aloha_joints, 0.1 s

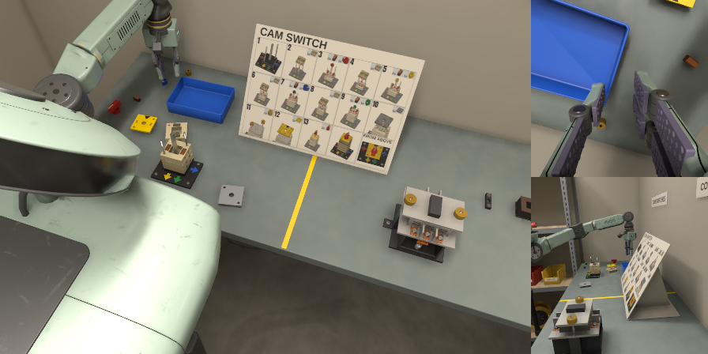R joints -56 102 84 65 81 101 150, 802 243 103, -1 -1 -100, -34 94 -1, 30. Torso joints 580. Base. Camera -18 -299 885, 57 17 -80, 32 -95 2
[-0.981, 1.782, 1.464, 1.131, 1.410, 1.762, 2.616, 0.25, 0.580, 0.000, 0.000, 0.000]

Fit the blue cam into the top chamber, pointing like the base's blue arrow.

[-0.883, 1.744, 1.521, 0.886, 1.466, 1.717, 2.634, 0.25, 0.580, 0.000, 0.000, 0.000]
